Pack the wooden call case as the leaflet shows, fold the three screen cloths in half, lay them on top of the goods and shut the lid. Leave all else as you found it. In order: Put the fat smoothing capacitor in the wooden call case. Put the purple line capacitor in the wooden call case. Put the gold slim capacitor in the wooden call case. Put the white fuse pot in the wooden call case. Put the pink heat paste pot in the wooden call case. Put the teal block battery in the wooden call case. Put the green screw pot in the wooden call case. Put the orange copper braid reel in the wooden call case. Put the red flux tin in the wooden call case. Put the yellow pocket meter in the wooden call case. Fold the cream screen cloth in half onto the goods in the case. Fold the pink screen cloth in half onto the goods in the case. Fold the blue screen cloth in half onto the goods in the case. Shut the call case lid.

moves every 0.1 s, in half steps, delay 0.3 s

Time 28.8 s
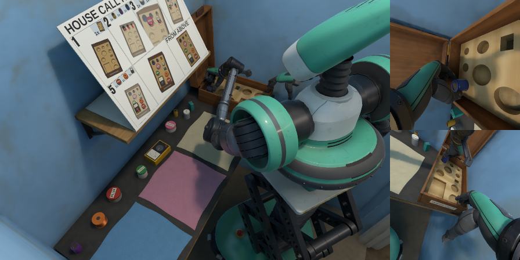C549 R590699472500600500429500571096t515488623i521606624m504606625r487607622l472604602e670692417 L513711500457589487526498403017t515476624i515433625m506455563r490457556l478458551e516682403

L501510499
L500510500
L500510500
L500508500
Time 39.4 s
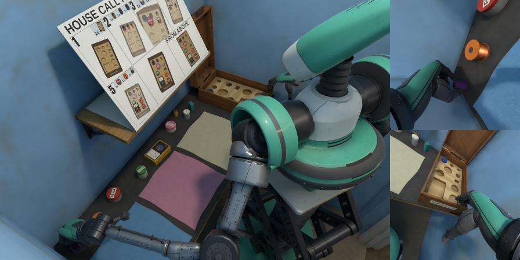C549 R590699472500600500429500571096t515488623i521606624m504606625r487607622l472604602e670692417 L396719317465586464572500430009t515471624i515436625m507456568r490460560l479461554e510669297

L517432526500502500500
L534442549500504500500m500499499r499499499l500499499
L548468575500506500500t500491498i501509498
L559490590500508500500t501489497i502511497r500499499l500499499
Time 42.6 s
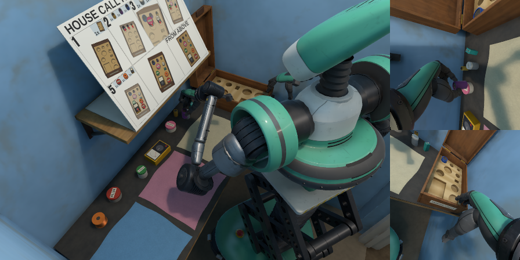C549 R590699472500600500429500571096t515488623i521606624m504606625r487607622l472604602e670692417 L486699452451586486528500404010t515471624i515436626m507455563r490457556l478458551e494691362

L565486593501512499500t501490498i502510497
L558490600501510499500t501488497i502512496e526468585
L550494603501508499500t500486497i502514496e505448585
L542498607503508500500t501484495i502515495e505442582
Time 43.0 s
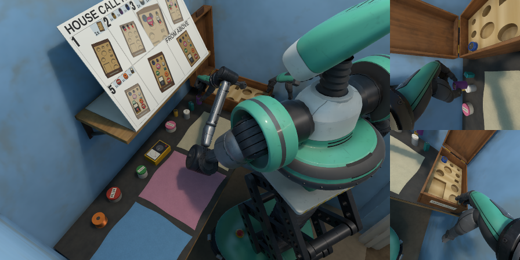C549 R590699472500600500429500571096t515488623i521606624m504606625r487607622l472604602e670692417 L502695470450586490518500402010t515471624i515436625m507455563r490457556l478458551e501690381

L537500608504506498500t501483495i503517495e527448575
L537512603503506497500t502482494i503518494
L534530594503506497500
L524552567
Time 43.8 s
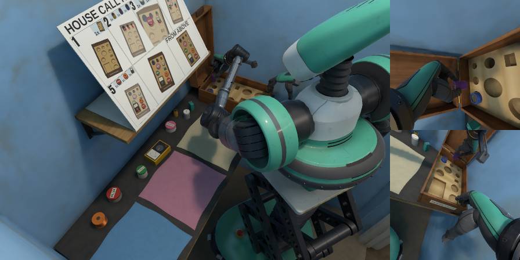C549 R590699472500600500429500571096t515488623i521606624m504606625r487607622l472604602e670692417 L519699511450587496509500400009t515470624i515436625m507455563r490457556l478458551e515673411

Lt500492498i501510497m500500499
L500502500t500493498i501508497
Li501508498
hold
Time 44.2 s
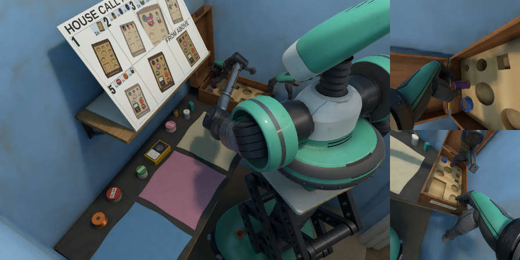C549 R590699472500600500429500571096t515488623i521606624m504606625r487607622l472604602e670692417 L519708512451587496509501400009t515470624i515436625m507455563r490457556l478458551e516675410

Lm500500501
L501500499
L501502499
L500506500
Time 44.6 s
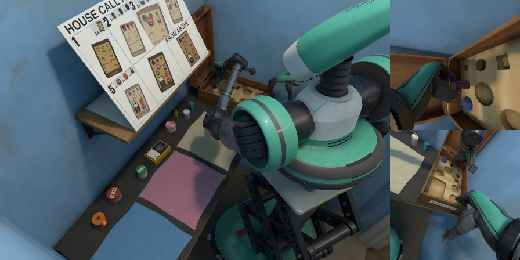C549 R590699472500600500429500571096t515488623i521606624m504606625r487607622l472604602e670692417 L519709512451587497509501400010t515471624i515436625m507455562r490457556l478458551e516675410

L500508500
L500508500
L500506500
L500508500
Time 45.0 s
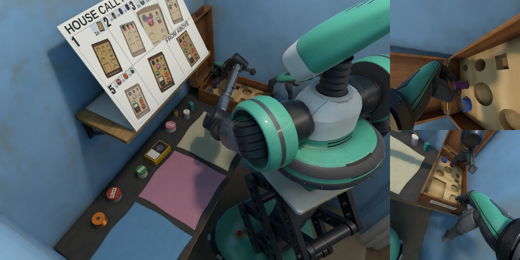C549 R590699472500600500429500571096t515488623i521606624m504606625r487607622l472604602e670692417 L519709512451587497509501400010t515471624i515436626m507455563r490457556l478458551e516675410

L500508500
L500508500
L500508500
L501510499
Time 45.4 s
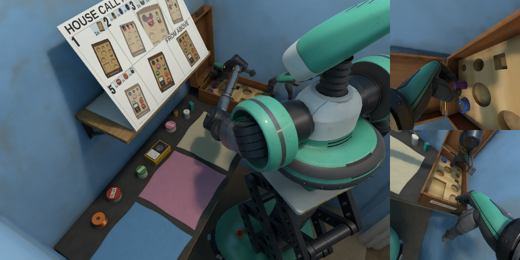C549 R590699472500600500429500571096t515488623i521606624m504606625r487607622l472604602e670692417 L519711512451587497509501400010t515471624i516436626m507455563r490457556l478458551e517676410

L501508499
L500508500
L500508500
L500510500
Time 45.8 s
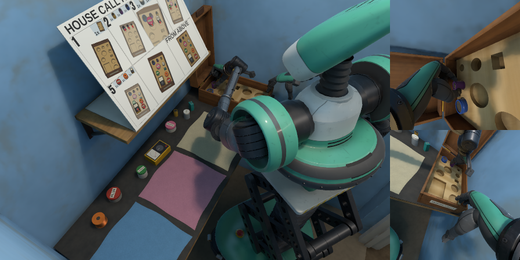C549 R590699472500600500429500571096t515488623i521606624m504606625r487607622l472604602e670692417 L519713512451587496509501400010t515471624i516436626m507455563r490457556l478458551e517676410

hold
L500504500
hold
hold
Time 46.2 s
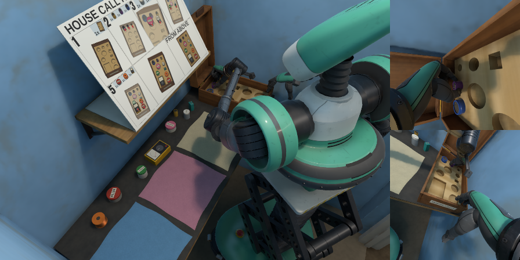C549 R590699472500600500429500571096t515488623i521606624m504606625r487607622l472604602e670692417 L520715512451587497509501400010t515471624i516436626m507455563r490457556l478458551e517676409

Lt502494499i501507498
Lt500498500i500502500
Lt500501500i500499500
Lt500501500i500498500
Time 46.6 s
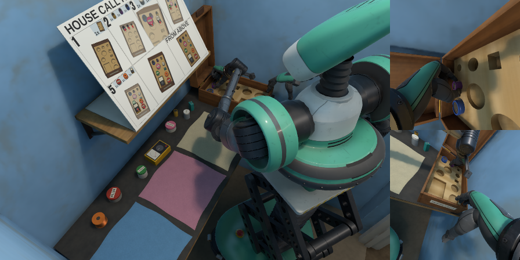C549 R590699472500600500429500571096t515488623i521606624m504606625r487607622l472604602e670692417 L520715512451587497509501400010t514471624i515436626m507455563r490457556l478458551e518676409

Lt500502500i500498500
Lt500502500i500497500
Lt500504500i500495500
Li500495500
Li500495501
hold
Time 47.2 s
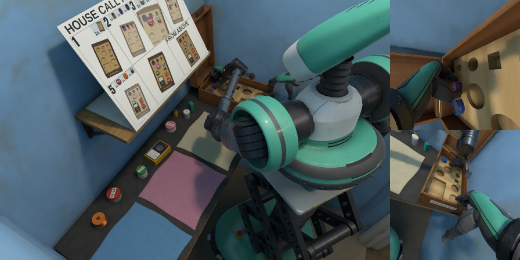C549 R590699472500600500429500571096t515488623i521606624m504606625r487607622l472604602e670692417 L520715512451587497509501400014t514474624i515435625m507455563r490457556l478458551e518677409

Li500496501
Lt500499500
hold
Li500496500
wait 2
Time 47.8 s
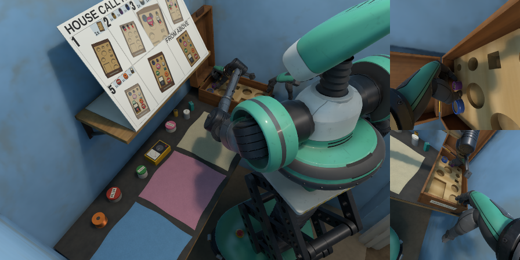C549 R590699472500600500429500571096t515488623i521606624m504606625r487607622l472604602e670692417 L520715512451587497509501400018t514476624i515431626m507455563r490457556l478458551e518677409

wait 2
L500488500
L500472500
L500452500i500500501m500501503r500501502l500501501
L498440496i500502500m500501506r500503503l501503503
L489436474500498500500t501501500m500500506r500501505l500501504
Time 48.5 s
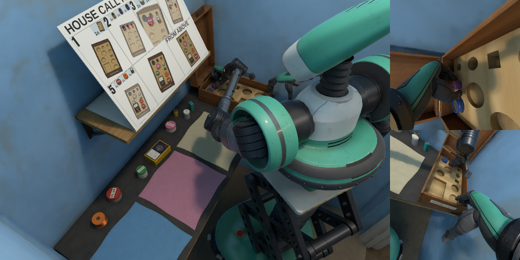C549 R590699472500600500429500571096t515488623i521606624m504606625r487607622l472604602e670692417 L520715512451587497509501400019t514476624i515428625m507455563r490457556l478458551e517677409

L478444446500496497500i500502499m499500506r500501503l500501503e457514473
L467466420500494494500m499500505r500500502l500499504e446528452
L461486406498492493500m500501504r500499504l501501504e443534438
L457496400498490493500m500500502r500500504l501501504e441530431
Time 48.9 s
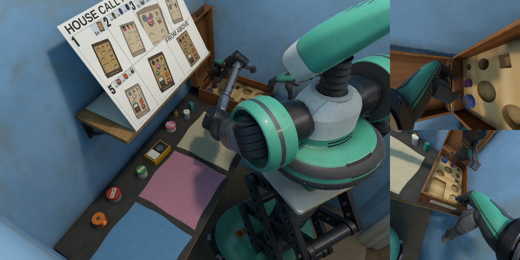C549 R590699472500600500429500571096t515488623i521606624m504606625r487607622l472604602e670692417 L519704510451587497509501400018t514476624i515429626m507456568r490459559l478461554e515676409

L459498399498490493500m500500501r500500502e445526427
L456500402498490493500r500500502e450522421
L453506402500492492500m500500501r500501501
L448510405501492490500
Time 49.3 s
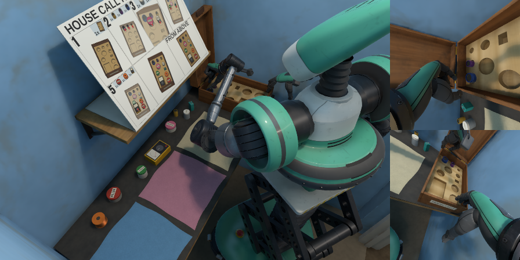C549 R590699472500600500429500571096t515488623i521606624m504606625r487607622l472604602e670693417 L512699492455589495514501401018t515476624i515430625m506457573r490459564l479461559e503682397

L445516405499492489500r500501501
L442518408499492489500
L441520410501492490500
L444518415502494489500
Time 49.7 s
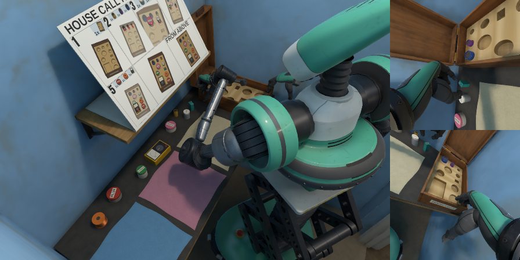C549 R590699472500600500429500571096t515488623i521606624m504606625r487607622l472604602e670692417 L503700472461592493519501402018t515476624i515430625m506457574r490460565l479461560e493686379

L447516421501494490500
L457514435501494490500
L464512450501496493500
L475508465e484476451
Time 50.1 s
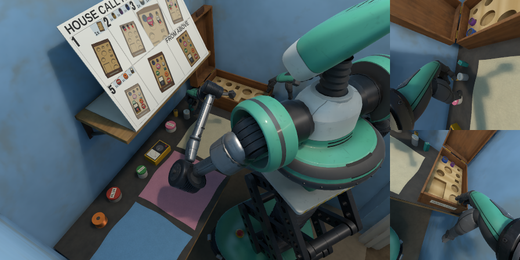C549 R590699472500600500429500571096t515488623i521606624m504606625r487607622l472604602e670692417 L493704456468594493524501403018t515476624i515430625m506457574r490460566l479461560e486686357

L483504477500498497500
L492502488
hold
hold
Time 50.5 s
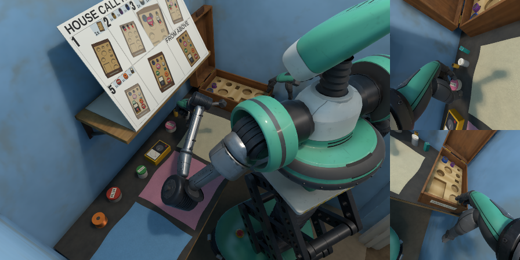C549 R590699472500600500429500571096t515488623i521606624m504606625r487607622l472604602e670692417 L484707442474596493527500404018t515476624i515430625m506457574r490460566l479461560e483681342

hold
B500500504
B499501514
B499502529
B498503545
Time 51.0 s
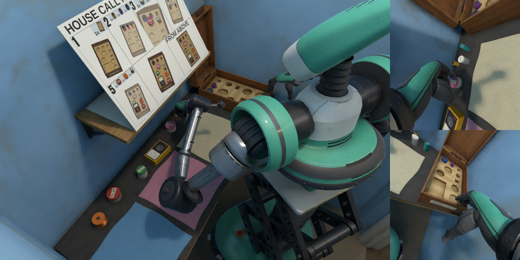C549 R590699472500600500429500571096t515488623i521606624m504606625r487607622l472604602e670692417 L483707441475597493527500404018t515476624i515430625m506457574r490460566l479461560e482680340

B498504558
B498505567
B498505572
B497505575
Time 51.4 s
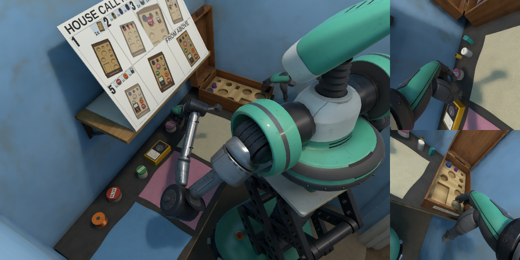C549 R582699472500600500424500565096t515488623i521606624m504606625r487607622l472604602e665692422 L478707432476597491535500406018t515476624i515430625m506457574r490460566l479461560e484680332

B497505573
B497505568
B498505559
B498504547
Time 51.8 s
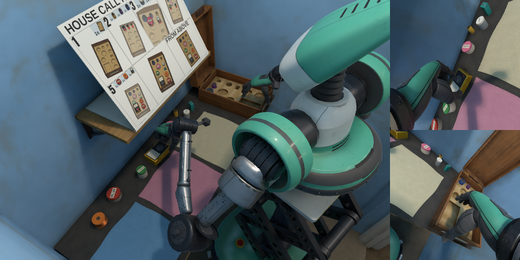C549 R559699466500600500412500548096t515488623i521606624m504606625r487607622l472604602e651692435 L465707406478597486553500415018t515476624i515430625m506457574r490460566l479461560e492680309

B499502532
B499501516
hold
hold
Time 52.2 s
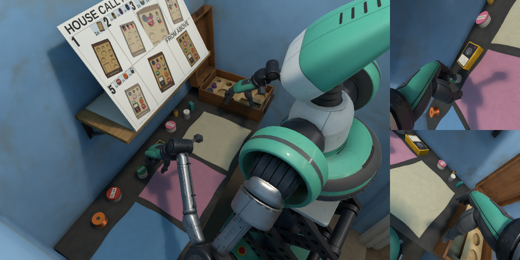C549 R541699457500600500405500532096t515488623i521606624m504606625r487607622l472604602e637692443 L459707382481597483567500426018t515476624i515430625m506457574r490460566l479461560e502680291

hold
hold
E496500
E476500
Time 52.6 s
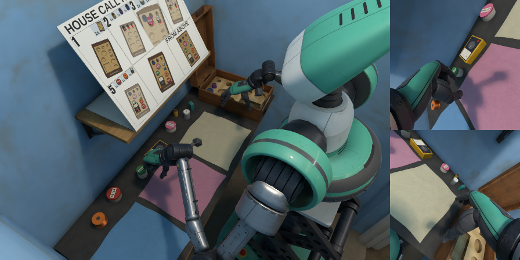C549 R539699456500600500404500530096t515488623i521606624m504606625r487607622l472604602e635692444 L459707378481597482569500428018t515476624i515430625m506457574r490460566l479461560e505680288

E445500
E414500
E397500
E400500
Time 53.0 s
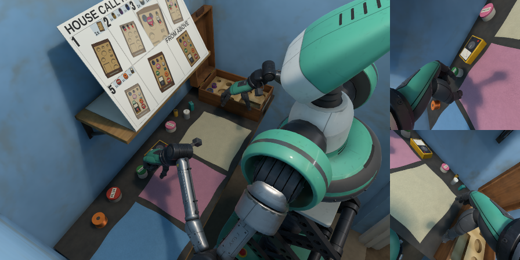C549 R539699456500600500404500530096t515488623i521606624m504606625r487607622l472604602e635692444 L459707378481597482569500428018t515476624i515430625m506457574r490460566l479461560e505680289

E424500
hold
hold
hold
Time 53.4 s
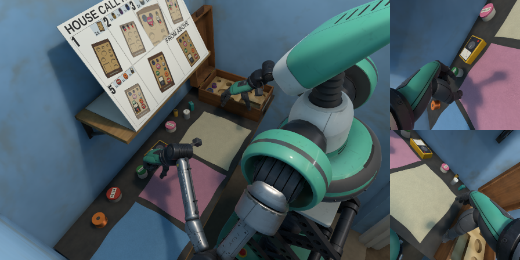C549 R539699456500600500404500530096t515488623i521606624m504606625r487607622l472604602e635692444 L459707378481597482569500428018t515476624i515430625m506457574r490460566l479461560e504680289

hold
hold
hold
hold
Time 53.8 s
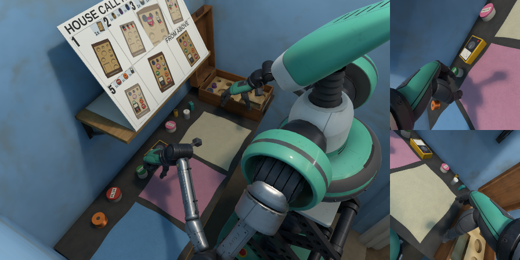C549 R539699456500600500404500530096t515488623i521606624m504606625r487607622l472604602e635692444 L459707378481597482569500428018t515476624i515430625m506457574r490460566l479461560e505680289

Rm500499500
Ri498500500m500485500r500492501l500499501
Ri496500500m500453485r500462496l502480507
Ri495500500m501445465r502437471l505448498
Rm502459453r502447450l507438471
Ri498500500m502483465r502475452l505460452
Rr501496473l502487464
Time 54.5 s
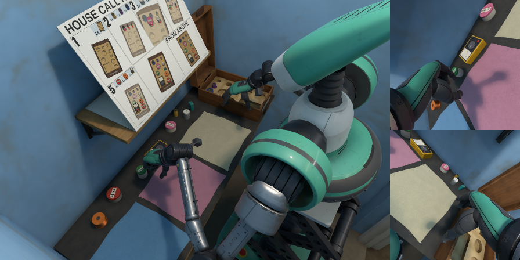C549 R539699456500600500404500530086t515488623i518605624m504572618r487580621l473591608e635692444 L459707378481597482569500428018t515476624i515430625m506457574r490460566l479461560e505680289

Rm501499495l500500483
hold
R497500500502498501500t500505501i500495501m500500499r500500499l500501497
R492500501504494501500t500511501i500489501
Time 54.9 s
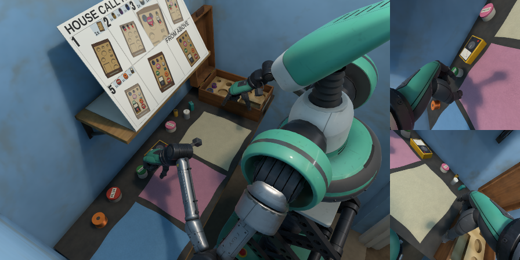C549 R539699456500600500404500530072t515488623i515605624m506544575r490540568l478538564e635692444 L459707378481597482569500428018t515476624i515430625m506457574r490460566l479461560e505680289

R485502503504490501500t500512501i500488501
R479502504506486502500t500513500i500487500
R475502503508482503500t500512500i500487500l501500500
R470502502511480506500t500513500i500487500
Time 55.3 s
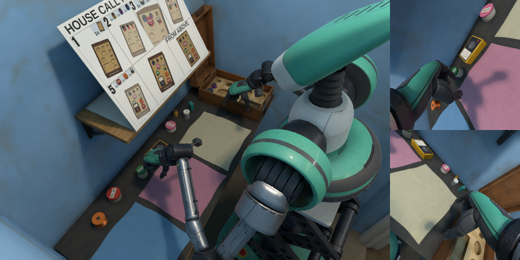C549 R537699456500600502404499527060t515496624i516597625m506544574r490540566l478539560e635692444 L459707378481597482569500428018t515476624i515430625m506457574r490460566l479461560e505680289

R469502504512478504500t500513500i500487500
R466502504512476504500t500512500i500488500
R466502504512476507500t500510500i500495500
R466504504512476507500t500503500i500496500
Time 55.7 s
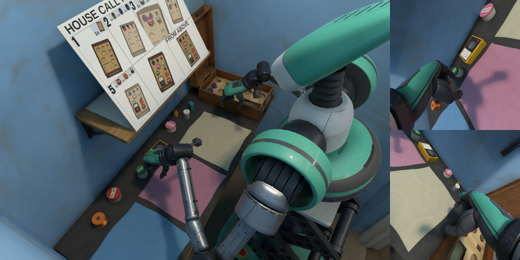C549 R532700457497600508401496514036t515511624i516580625m506544574r490540566l479539560e632692447 L459707378481597482569500428018t515476624i515430625m506457574r490460566l479461560e505680289

R468502506511476506500t501507498i501490498m500500499r500500499l500500499
R468502506512476504500t500499500i500499500m499500500r500500499
R469504504514476505500t500505499i500496499m499500500
R468504503512474507500t501517496i501485496m500500498r500501498l500500498
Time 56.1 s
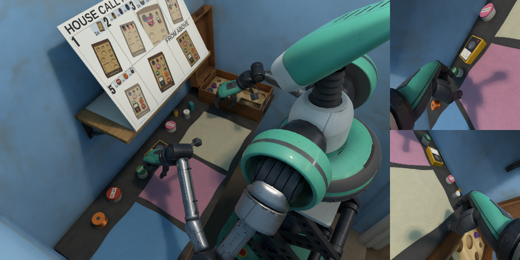C549 R524701458491598515400492496021t515521624i516572625m506544574r490540566l479539560e629691451 L459707378481597482569500428018t515476624i515430625m506457574r490460566l479461560e504680289

R468502506511474506500t500501500i499500500m501500500r500500501l500500501
R468502506511476506500t499495502i499507502r500500501l500500501
R468502506512476504500m500500502
R468504506514476505500
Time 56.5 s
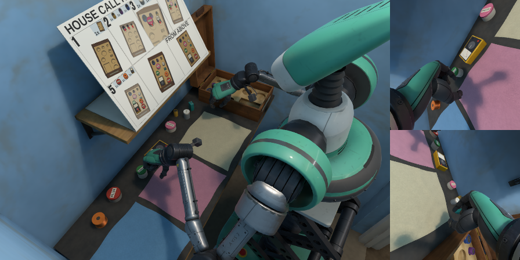C549 R517701459484596522403489477004t516533622i516559623m506544573r490540565l479539558e626689454 L459707378481597482569500428018t515476624i515430625m506457574r490460566l479461560e505680289

R469504504512476507500
R469504504511476506500
R468502506512476504500
R468502506512476504500
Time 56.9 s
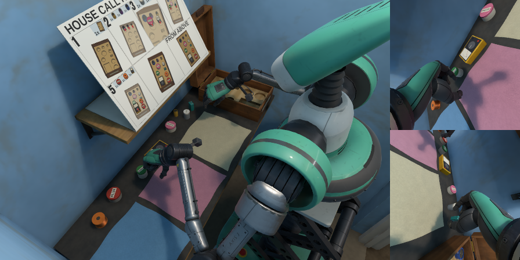C549 R510702460477593527409489460018t515524625i515570626m506544574r490540566l478539560e621688458 L459707378481597482569500428018t515476624i515430625m506457574r490460566l479461560e505680289

R468502506511476506500
R468504506511476506500
R467504507512476507500
R465504506512474507500
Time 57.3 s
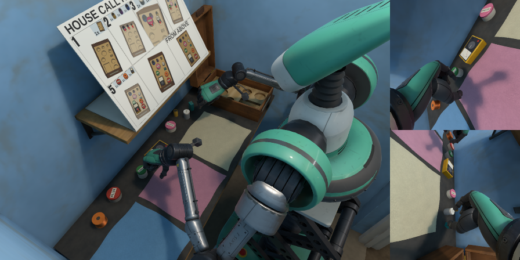C549 R504702461470591530417490445019t515523625i515570626m506544575r490540566l478539560e617686460 L459707378481597482569500428018t515476624i515430625m506457574r490460566l479461560e505680289

R462506506511474506500
R457510510511476506500
R453516514509476507500
R448522515508474506500
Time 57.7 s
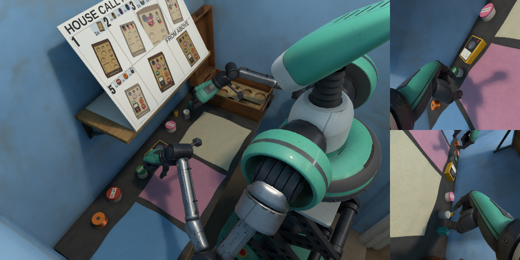C549 R496703462459586531430492429019t515523625i515570626m506544575r490540566l478539560e611685462 L459707378481597482569500428018t515476624i515430625m506457574r490460566l479461560e505680289

R447522517507476508500
R449522516504480508500
R459520514504482505500
R466516511504486505500
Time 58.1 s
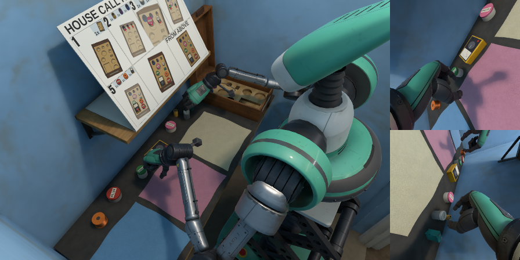C549 R486707465451583529442495418019t515523625i515570626m506544575r490540566l478539560e603683463 L459707378481597482569500428018t515476624i515430625m506457574r490460566l479461560e504680289

R475512509502490504500
R482508507502494501500
R490504503502496501500
hold
